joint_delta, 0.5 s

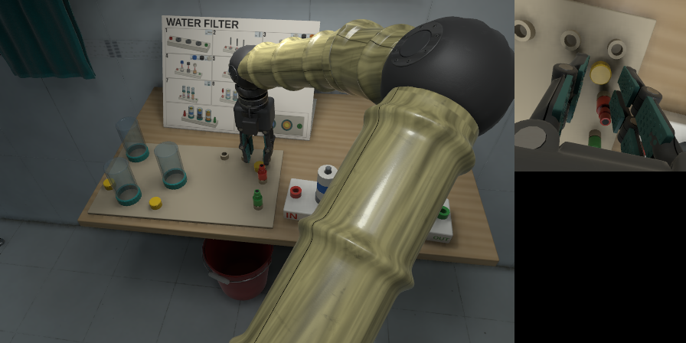R joints 120 18 48 90 -58 -63 46, 803 -32 65, 0 -1 -100, 13 -99 1, 36. Torso joints 583. Base. Camera 159 -322 722, 63 29 -72, 36 -93 -6

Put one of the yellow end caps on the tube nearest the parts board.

R496499499500498504496500 B500500500
